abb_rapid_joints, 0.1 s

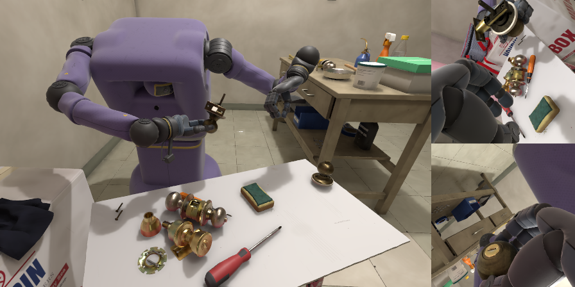R joints 101 -8 -94 63 -17 65 -22, 474 234 181, -21 98 7, -94 -18 -28, 40, tips 17 12 106, 26 67 106, 7 67 106. L joints -7 52 66 127 -76 83 119, 449 457 217, 43 7 -90, -44 89 -14, 18, tips 18 -27 104, 26 -60 105, 7 -60 105. Torso joints 27. Camera 1088 278 461, -87 -3 -48, -4 100 1
T_ROB_R: MoveAbsJ [100.7,-7.7,-94.3,63.1,-16.6,64.7,-22.3], vmax, fine, tool0;
T_ROB_R: g_MoveTo 39.7;
T_ROB_R: Set_thumb [17.0,11.6,105.6];
T_ROB_R: Set_index [26.3,67.0,106.4];
T_ROB_R: Set_middle [7.2,67.0,106.4];
T_ROB_L: MoveAbsJ [-7.1,52.2,65.6,126.9,-75.9,83.5,119.3], vmax, fine, tool0;
T_ROB_L: g_MoveTo 17.8;
T_ROB_L: Set_thumb [17.7,-26.7,103.6];
T_ROB_L: Set_index [26.3,-60.1,105.0];
T_ROB_L: Set_middle [7.2,-60.1,105.0];
Set_torso [27.3];

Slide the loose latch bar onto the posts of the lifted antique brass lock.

T_ROB_R: MoveAbsJ [100.7,-7.7,-94.2,63.2,-16.5,64.6,-22.3], vmax, fine, tool0;
T_ROB_R: g_MoveTo 25.0;
T_ROB_R: Set_thumb [23.3,58.8,85.5];
T_ROB_R: Set_index [26.3,35.1,92.4];
T_ROB_R: Set_middle [7.2,48.1,101.4];
T_ROB_L: MoveAbsJ [-4.3,57.6,65.0,127.3,-64.2,86.9,119.5], vmax, fine, tool0;
T_ROB_L: g_MoveTo 36.0;
T_ROB_L: Set_thumb [16.6,-14.9,105.3];
T_ROB_L: Set_index [26.3,-66.2,106.7];
T_ROB_L: Set_middle [7.2,-66.2,106.7];
